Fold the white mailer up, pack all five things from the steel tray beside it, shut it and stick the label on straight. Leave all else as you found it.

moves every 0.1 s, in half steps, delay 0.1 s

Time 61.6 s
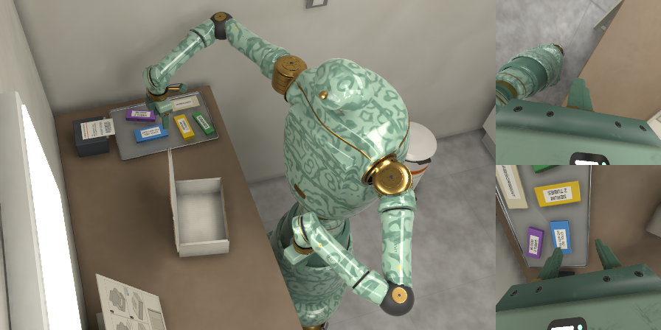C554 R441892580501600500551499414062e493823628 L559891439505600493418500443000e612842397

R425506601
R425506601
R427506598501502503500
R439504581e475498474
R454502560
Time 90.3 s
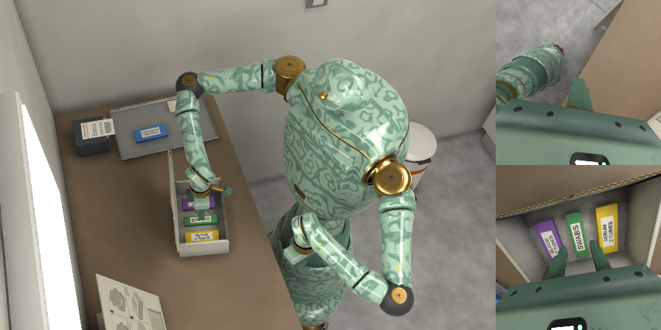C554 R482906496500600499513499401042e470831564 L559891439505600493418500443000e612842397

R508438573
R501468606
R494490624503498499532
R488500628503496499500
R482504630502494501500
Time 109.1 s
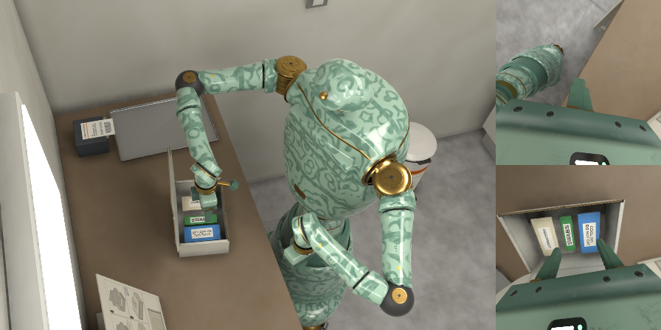C554 R486894491499600497530498405067e470824562 L559891439505600493418500443000e612842397

R503490530494428504460 L483496489505500503500
R502490528494430504460 L468492484510500507500
R503492526494430504474 L453488477513500509500
R503492526494430504500 L446486473515500510500
R503492526494428504500 L443484471516500513500
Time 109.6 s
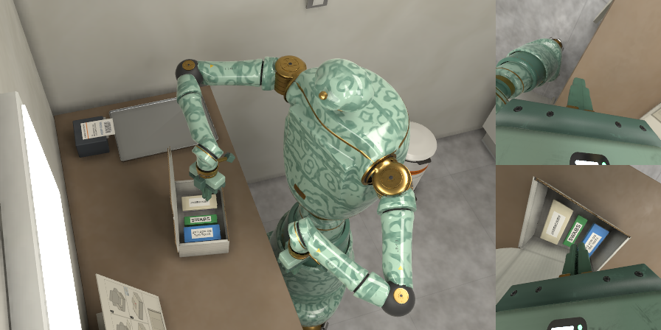C554 R486891499500599490580494441000e469827575 L553890436501600499418500443000e613843397

R502492523493430505500 L440484472516500513500
R504492524493430505500 L440486472516500513500
R502492528494430504500 L448488474514500512500
R499492529494428504500 L461490480511500510500
R497490532493428505500 L475492487508500506500
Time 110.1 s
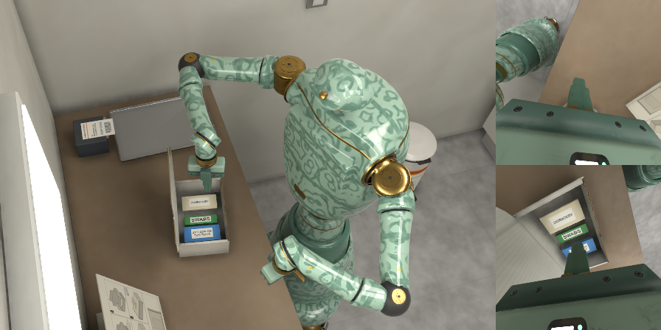C554 R487889506505599484600495502000e471830586 L538887428491599514418500443000e611845398

R496490538493428505500
R492488543494440504500
R486488547496460503500
R485490539497480501500
R492494521500492500500
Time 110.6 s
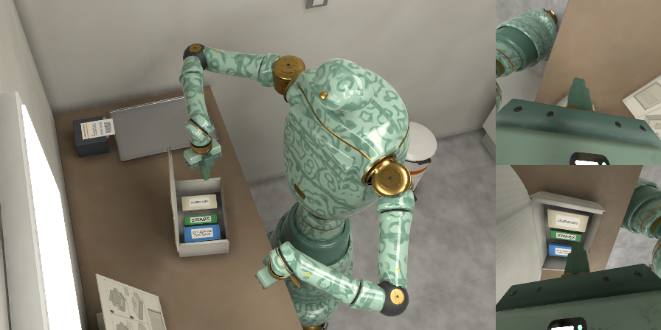C554 R485886516511598483584500554000e474831598 L535886426488598517418500443000e610845398

R497498505
hold
hold
hold
B500500499
B500502492
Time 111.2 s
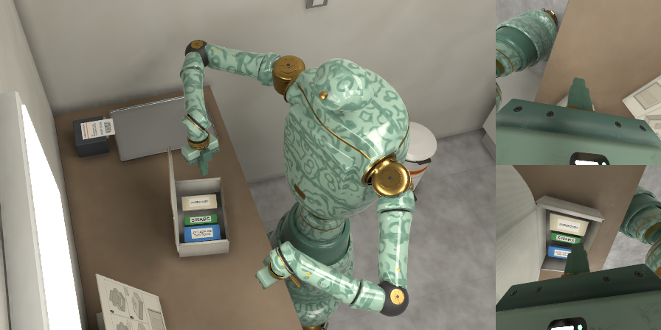C554 R483885518512598483582500557000e475830600 L535886426488598517418500443000e610845398

B501506479
B502510463
B503514450
B503517439
B504520430
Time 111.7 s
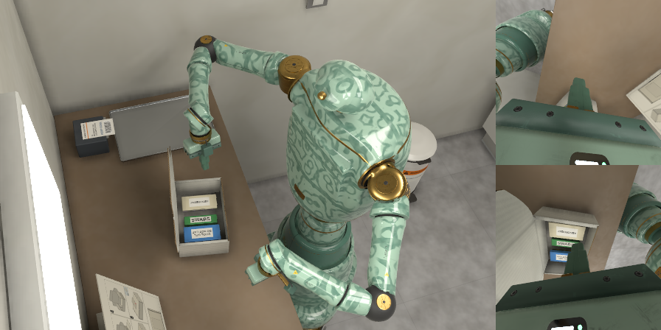C554 R484885525510598482587500549000e484830608 L527886429490598518413500451000e599845393

B504521425
B504521426
B504519429
B504517437
B503515447
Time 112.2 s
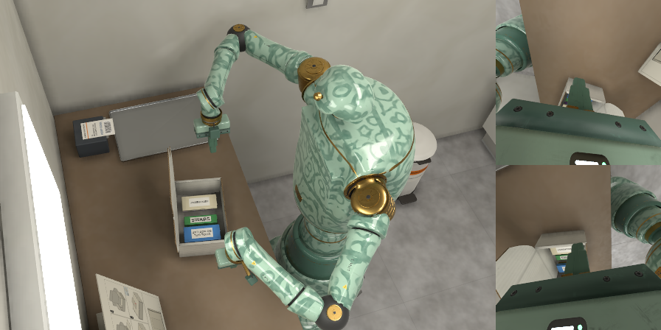C554 R491885545505598480597500522000e516830625 L505886440496598520403500478000e561845386

B502512459
B501507475
hold
hold
hold
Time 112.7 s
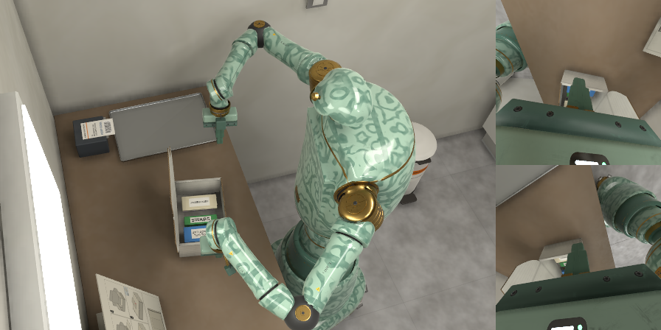C554 R495885551502598479599500512000e525830628 L498886446498598521401500488000e551845386

hold
R500504491 L495482515497500501540
R497510483 L488462534493500501540
R495516475 L479438556489500504534
R492518467 L472422569487500504500
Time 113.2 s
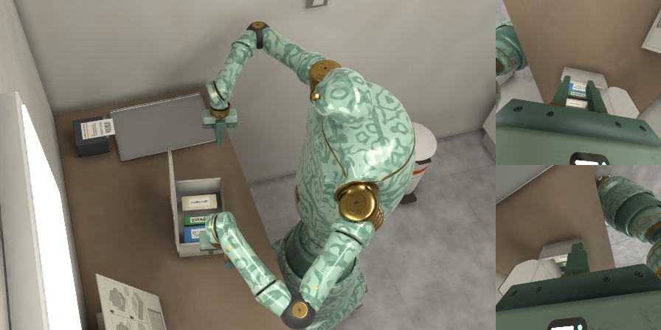C554 R494886549503598480599500512000e524831626 L497882449497598518401499487040e547843388

R493520461 L471412577484498505500
R493522461 L470414574484498505500
R494522463 L469414576484500505500
R494520463 L463416573487500504500
R493520461 L448428568490500502500
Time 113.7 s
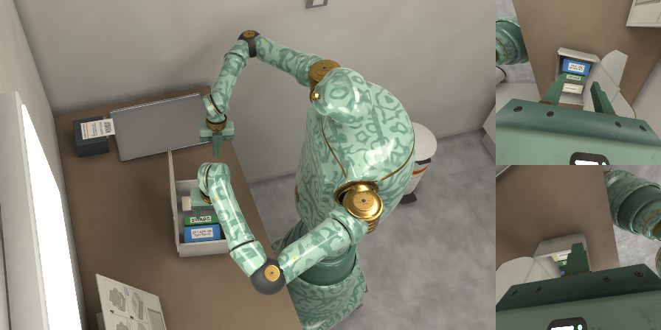C554 R492892540503598480599500512000e517835619 L488861468493600504401494487049e527824405

R493522461 L429442561496500500500e461456592
R493522461 L411456554498500499500e463478600
R492520462 L403466547
R495516470 L417478537501500498500
R496508478 L439482528
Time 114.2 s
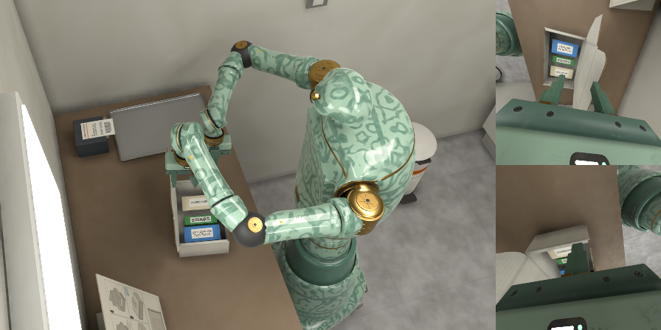C554 R491898530503598480599500513000e511839610 L468847483494600499401494487049e516812430

R500506487 L469490513
L489496504
hold
hold
hold
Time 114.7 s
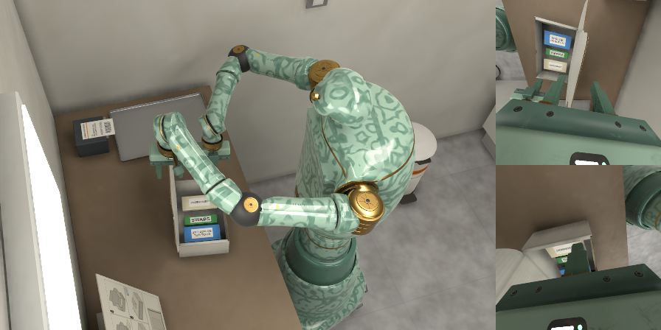C554 R490899527503598480599500512000e510840607 L460844486495600499401495487049e514811441

R502498501
R502498501
R501498503
hold
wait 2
R503510499 L496524498500498496490
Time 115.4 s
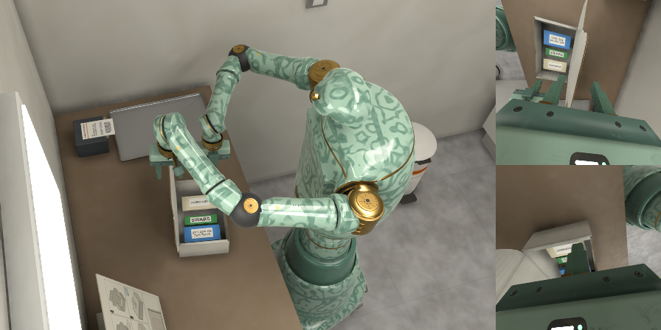C554 R490899527502598479599500513000e510840608 L460844486494600499401494487049e514811440

R502522501 L495548497500498491460
R502528501500498500500 L496570498
R502526501 L502574501
R504520500 L504556500499500511500
R502514501 L505530498498500526500
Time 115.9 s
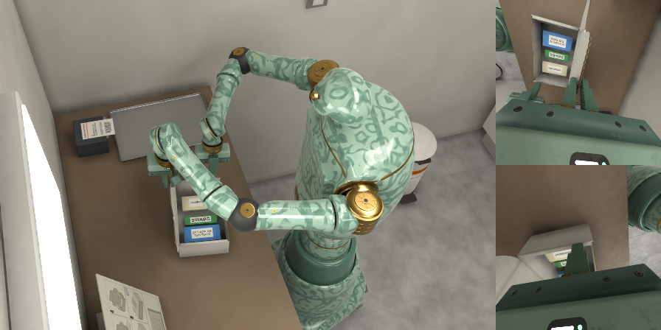C554 R490904527503598479599500513000e511843607 L459857486498600499401498487009e514819440

L510512498493500550500e512540436
L516506499489500571500e517544430
L520506501488500586497e521552436
L517510502488500592506
L515514501488500595500
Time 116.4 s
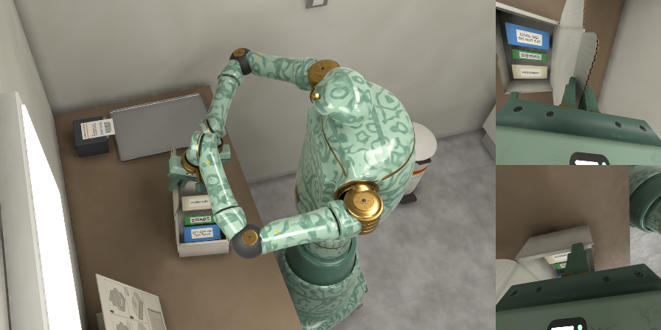C554 R490906528503598479599500513000e511844607 L463861486451587493414451488011e517829426

L513518500488500595500
L511518501488500595500
L511518501488500592500e515562510
L508518502489500584509e509548518
L504516500490500573500e507540521
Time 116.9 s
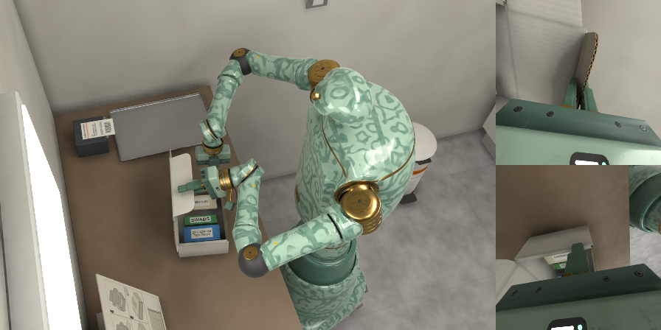C554 R490906528503598479599500513000e511844607 L467865487403521486479402497008e522847422

L503512499493500550500
L503504499496500522516
L509494500500500482500
L517482502505498449505
L526466502510498427500e499484484
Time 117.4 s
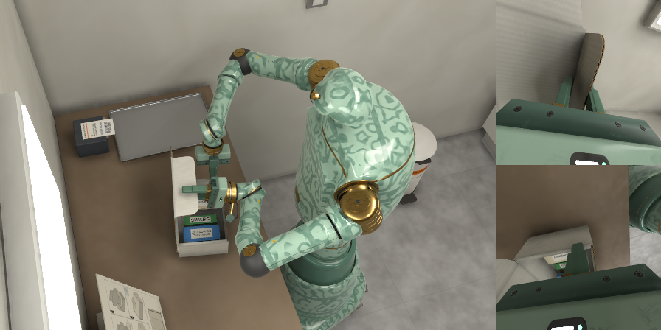C554 R490906528503598479599500514000e511844607 L468867487401490487510400501025e523852425

L532452503509500419500e496490500
L531440504509502428500e492498521
L527438504507500441500e486496538
R500500500 L523440498508502448470e478454522
R500488500 L531470469511506456500e492434462
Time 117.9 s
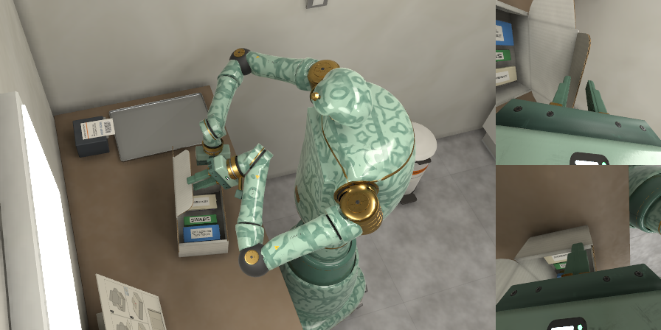C554 R490906528503598479599500513000e511844607 L476854488415551488450414493030e522850426

R499472502 L545504433514506462500e520444405
R491456509498498499500 L553524412515508465500e546464380
R483448521494494499500 L554526411517510466500e564490385
R474452534492490498500 L552528414518510464500e577514395
R470460538490488497500 L546530418516510463500e582526411
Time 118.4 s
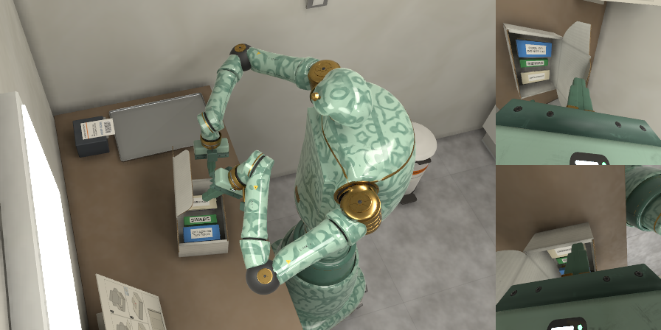C554 R488898530503597478599500515000e512840610 L487854472437577502423437489000e529840405

R466464541488486496500 L531536419517512462500
R465464543488486496500 L513546424520516461500
R464462545488486496500 L490556430520520461500
R462462544488486496500 L473562437520524461500
R462464546488488496500 L464564442520526461500
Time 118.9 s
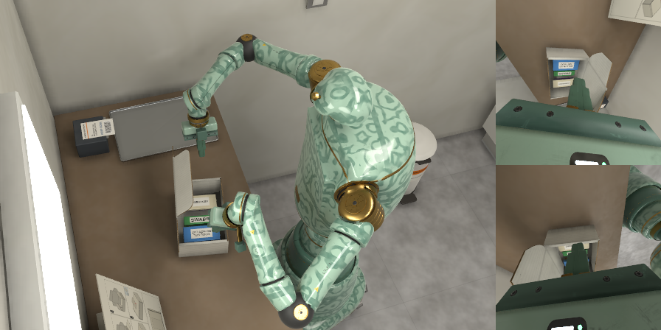C554 R479888540510594468596499527000e516836617 L494865453468592524405468492000e549848388

R464464545487488498500 L463562444520526461500e489522517
R473470536490490497500 L470550454515522470500
R480478526494492499500 L479536467511516479500
R489488513 L491518482504508488500
L498506495
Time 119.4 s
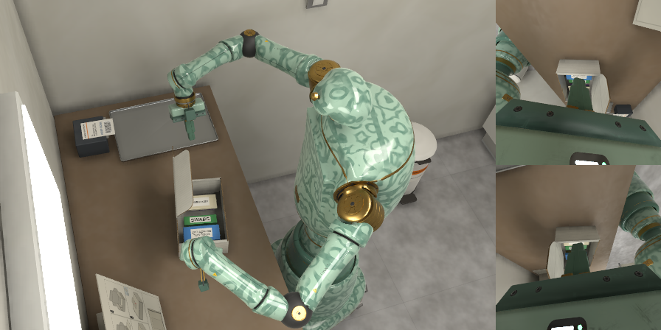C554 R471880550515591461593500537000e517834619 L486879440503591542401498510000e548852391

R502498501500500500500
hold
R496500498500496500500 L494500499500502500500
R467500490500480500500 L466500501500520500500
R437500482500462500500 L436500504500540500500
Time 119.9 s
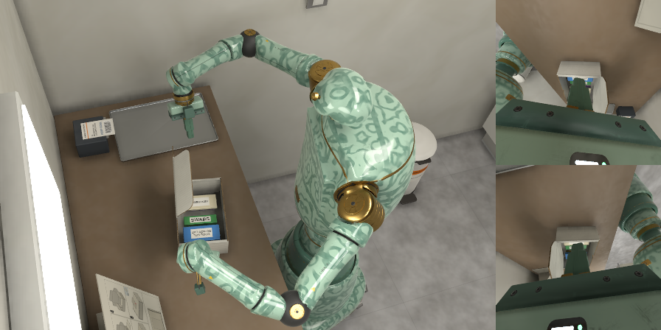C554 R470879551516591461592500538000e517833619 L485880439505590542401500512000e547852392

R420502476500452500500 L417500505500550500500
R422504472502452501500 L416500507499550502500
R437500464502456501500 L430498519498544504500
R461498458502464501500 L452496530496536503500
R499498466501480503500 L491498531496520503500
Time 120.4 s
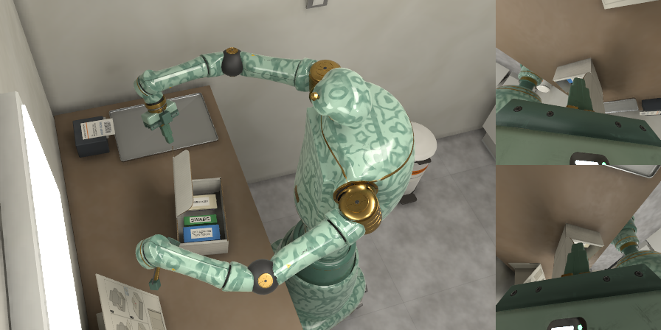C554 R452880544530590469572500570000e502832591 L466880441521590538413500549000e525843413

R530498479 L524498528
R548498493501502503500 L544500520
R551498496502506501500 L548498515500494500500
R550502494500516500500 L547500517501482498500
R552504490498530499500 L547502521501470498500
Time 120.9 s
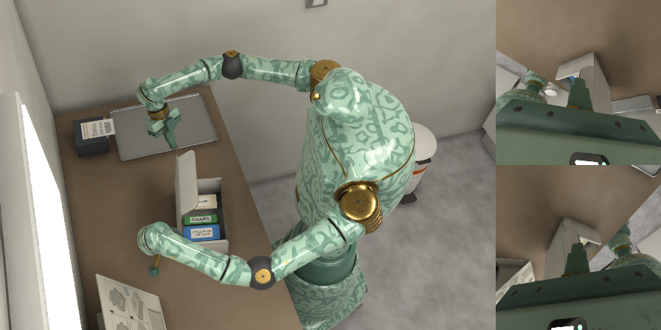C554 R459880539531591472566500575000e503833593 L471880447523591535417500555000e527845412

R558504482498544499500 L552504530501458498500
R559502471498552499500 L553502542503448499500
R554502460498558499500 L544502551503442499500
R545502451496560498500e520496532 L532502556503440499500
R535502444496554498500e507494513 L520502563503446499500
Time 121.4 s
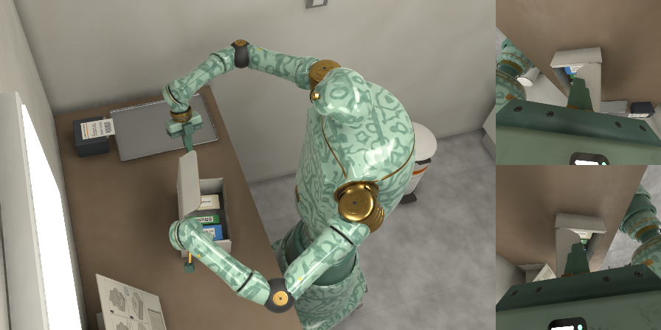C554 R472881534517591463590501544000e510836609 L483881456508591541402500519000e538853400

R524502443498544499500 L510502561502456501500
R514500458498526499500 L505502545501474498500
R501498480498510499500 L496500518502490501500
R478496518494502504500 L482496478506498505500
R454494548487500507500 L468494444511500510500
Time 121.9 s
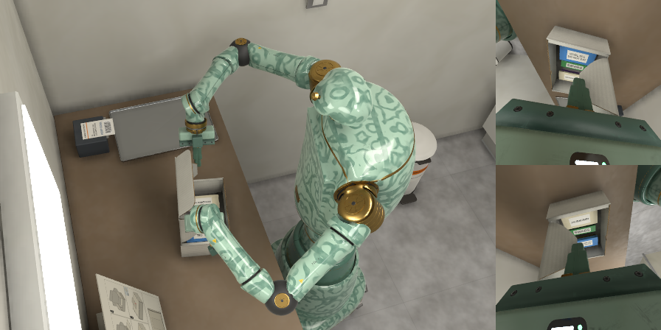C554 R477881523505590458599501513000e511835610 L484881467494590542401499487000e541856400

R438494565483498507500 L455494424515502510500
R437498564481498502520 L451496424517502506520
R438500547483500498500 L451500437516500504500
R448500528485500499540 L457500461514500503540
R471498513491500500540 L475498483508500502540
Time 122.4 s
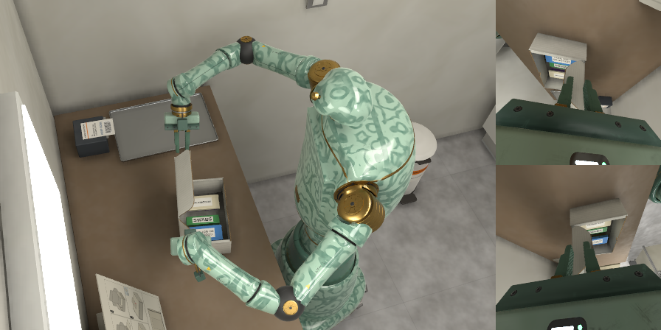C554 R463880536503584446599505513020e514838615 L474880451489584553401495487020e544857397

R493498505497500501512 L494496495504500502512
hold
hold
L500500500
hold
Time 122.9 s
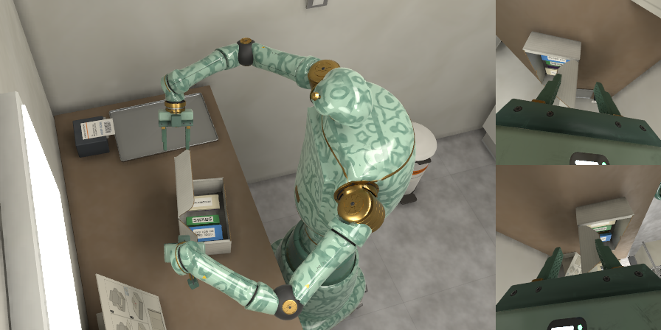C554 R459880538503582443599505513062e514839614 L471880449488582557401495487062e543857398

hold
hold
R509494464501500494500 L501496534501500494500
R515492429501500489500 L499492569501500489500
R518494419501496494500 L500494580501504494500
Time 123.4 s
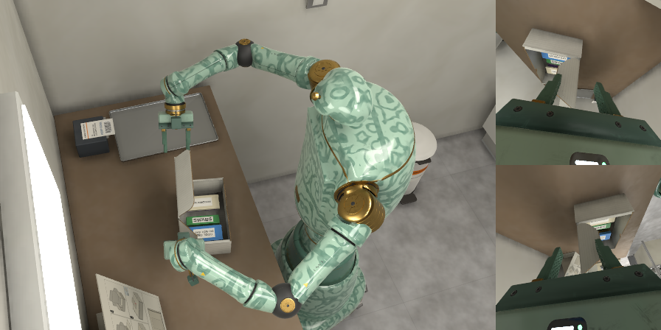C554 R460880533506582443599502513062e513839613 L471880453491582557401498487062e542857399

R519496431498490504489 L505496572498510504489
R523496453498488513500 L513496549498512513500
R527496478498490521495 L520496528498512521495
R531502496496492531500 L529502510498508530500
R538508504496494540500 L538508505496506540500
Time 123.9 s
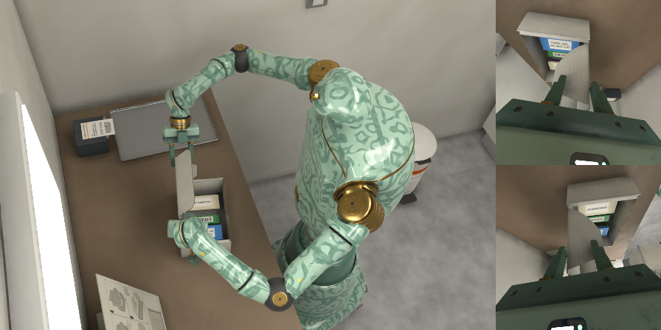C554 R466879521502582443597512521046e510840607 L473879466488582556401489496046e538858404

R541512507496496545500 L540514504493504546500e571556479
R542516505496498547500 L542518505494502548500e579562486
R542522505495498551500 L542524505493502550500e588564490
R540528504495498551500 L542528505493504550500e598562495
R538532504494498553500 L539532506495504551500e606562506
